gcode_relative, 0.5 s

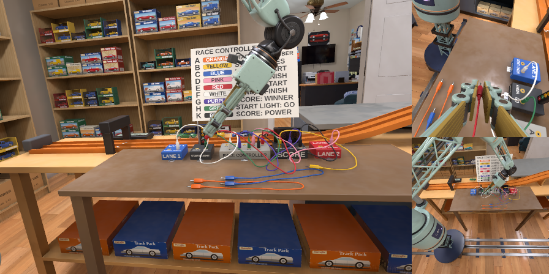R 598 418 142, -64 -6 -77, -13 99 3, 11. Base. Camera 708 -307 303, -17 95 -25, 99 16 -7

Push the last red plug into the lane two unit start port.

G91 G1 X135.1 Y38.6 Z36.1 A4.5 B-25.5 C1.4 S0.4
